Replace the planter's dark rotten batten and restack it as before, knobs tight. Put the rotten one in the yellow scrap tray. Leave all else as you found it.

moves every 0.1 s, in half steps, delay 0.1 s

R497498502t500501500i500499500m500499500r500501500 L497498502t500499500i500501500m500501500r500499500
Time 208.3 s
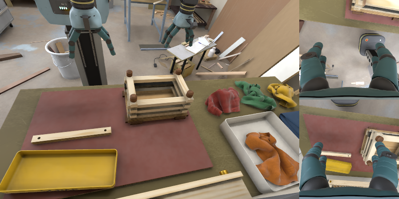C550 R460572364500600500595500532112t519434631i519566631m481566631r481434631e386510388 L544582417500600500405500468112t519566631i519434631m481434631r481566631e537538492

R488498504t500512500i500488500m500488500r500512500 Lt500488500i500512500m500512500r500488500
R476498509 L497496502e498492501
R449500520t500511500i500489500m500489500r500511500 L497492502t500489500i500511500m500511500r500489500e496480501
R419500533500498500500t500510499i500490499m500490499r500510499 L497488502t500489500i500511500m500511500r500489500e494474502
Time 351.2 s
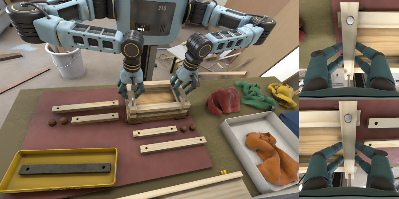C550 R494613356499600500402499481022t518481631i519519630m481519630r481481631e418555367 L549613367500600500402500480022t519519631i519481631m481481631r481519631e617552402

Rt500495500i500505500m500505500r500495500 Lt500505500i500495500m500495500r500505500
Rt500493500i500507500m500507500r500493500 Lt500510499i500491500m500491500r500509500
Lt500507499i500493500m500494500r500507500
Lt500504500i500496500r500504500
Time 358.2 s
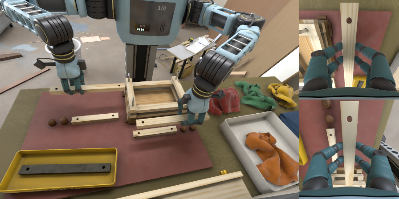C550 R445603350500600500478500598021t518482631i519519631m481518631r481482631e387554400 L545603327500600498520499402020t519518631i519481631m481481631r481518631e595546386

R636440559 L457452599
R638466559 L471482569
R638484559e588466405 L484506539
R639494561501502497500 L493514517
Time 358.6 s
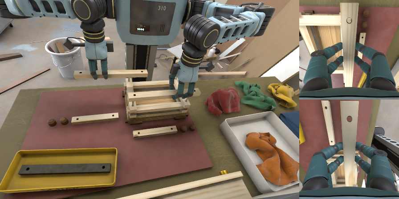C550 R468591360499600499479501598021t518482631i519519631m481518631r481482631e397549385 L537593344500600498519498402020t519518631i519481631m481481631r481518631e599540390

R639498563
R634504560501502497500
R625510557 L501500504
R603516548
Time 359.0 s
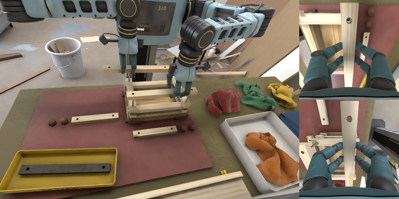C550 R492590370499600499480501598021t518482631i519519631m481518631r481482631e417543369 L536595346500600500519500402020t519518631i519481631m481481631r481518631e600541390

R574524536
R546522523
hold
hold
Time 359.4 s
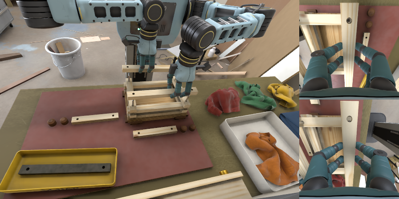C550 R506594377499600500480500598021t518482631i519519631m481518631r481482631e432543363 L536595346500600500519500402020t519518631i519481631m481481631r481518631e600541390

hold
hold
R501500502
hold
R499502503
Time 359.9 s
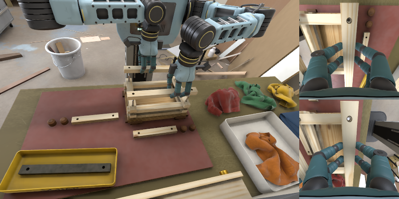C550 R507594377500600500480500598021t518482631i519519631m481518631r481482631e433543362 L536595346500600500519500402020t519518631i519481631m481481631r481518631e600541390

hold
hold
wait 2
R500500500 L501500504
R500504500 L502502506
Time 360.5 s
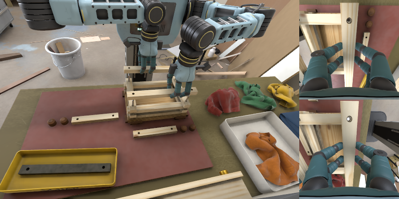C550 R507595377500600500480500598021t518482631i519519631m481518631r481482631e432543362 L536595346500600500519500402020t519518631i519481631m481481631r481518631e600541390

R500508500500498500500 L499506504
R499510503 L499510504
R499512503 L499512503
R499512503 L499512503
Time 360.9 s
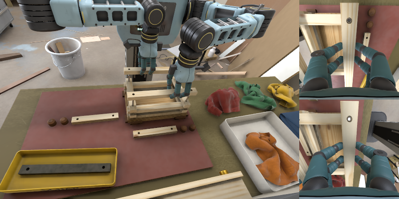C550 R507596377500600500479500598021t518482631i519519631m481518631r481482631e432544362 L536596347500600500519500402020t519518631i519481631m481481631r481518631e600542390

R501512502 L499512503
R501512502 L501512502
R501512502 L501512502
R499512503 L501512502
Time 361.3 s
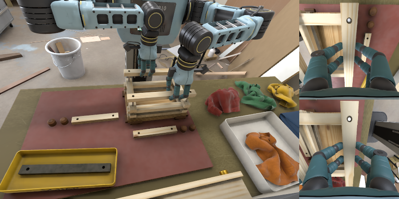C550 R507599377500600500479500598021t518482631i519519631m481518631r481482631e432545362 L536599347500600500519500402020t519518631i519481631m481481631r481518631e600543389

R499512503 L499512503
R499512503 L499510503
L501506502
hold
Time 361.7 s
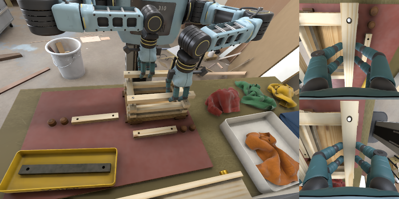C550 R507601377500600500479500598021t518482631i519519631m481518631r481482631e432546362 L536601347500600500519500402020t519518631i519481631m481481631r481518631e600544389

L501500502
hold
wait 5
R499510503 L499510504
R499520503 L499522504
